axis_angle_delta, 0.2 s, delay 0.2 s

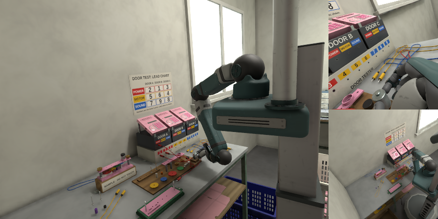R 399 -173 44, 91 11 -40, 12 -99 2, 9, tips 18 29 107, 18 63 108, 6 44 67. Camera -76 733 527, 58 -79 -18, -81 -57 -10

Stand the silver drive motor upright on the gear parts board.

position: 0.4 0.1 0.0; rotation: -0.02 -0.15 0.99 0.3; gripper: 0.6; thumb: 0.0 0.2 -0.1; index: 0.0 -0.3 -0.2; middle: 0.0 0.0 -0.1
